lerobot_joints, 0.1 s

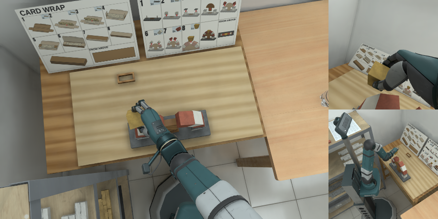R joints -54 17 142 -48 25, 331 425 285, 11 58 -80, 76 48 45, 45, tips 15 14 125, 21 73 125, 4 74 125. Torso joints 738. Base. Camera 216 297 1087, 21 7 -98, 35 -94 1
{"j1.pos": -54.4, "j2.pos": 17.1, "j3.pos": 142.2, "j4.pos": -47.5, "j5.pos": 24.8, "grip.pos": 47, "thumb_x.pos": 15.5, "thumb_y.pos": 14.0, "thumb_z.pos": 124.5, "index_x.pos": 21.0, "index_y.pos": 73.0, "index_z.pos": 125.2, "middle_x.pos": 4.1, "middle_y.pos": 74.4, "middle_z.pos": 125.4, "t1.pos": 738.0, "forward.pos": 0.0, "left.pos": 0.0, "turn_left.pos": 0.0}

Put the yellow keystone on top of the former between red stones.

{"j1.pos": -48.6, "j2.pos": 4.9, "j3.pos": 141.4, "j4.pos": -21.9, "j5.pos": 24.1, "grip.pos": 31, "thumb_x.pos": 17.1, "thumb_y.pos": 37.3, "thumb_z.pos": 120.4, "index_x.pos": 20.5, "index_y.pos": 59.4, "index_z.pos": 122.2, "middle_x.pos": 4.4, "middle_y.pos": 66.0, "middle_z.pos": 123.3, "t1.pos": 737.9, "forward.pos": -0.2, "left.pos": 0.0, "turn_left.pos": 0.0}
